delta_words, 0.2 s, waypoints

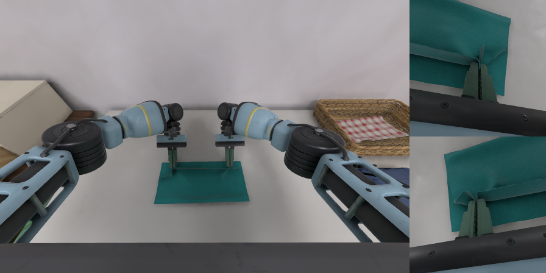R 100 518 292, 2 70 -72, -100 0 -3, 2. L -128 518 287, 2 70 -71, -100 0 -3, 2. Base. Head 0 50. Camera 544, 0 77 64, 100 0 0

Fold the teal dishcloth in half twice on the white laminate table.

R right 0 close 2 L left 1 close 2 B500500500
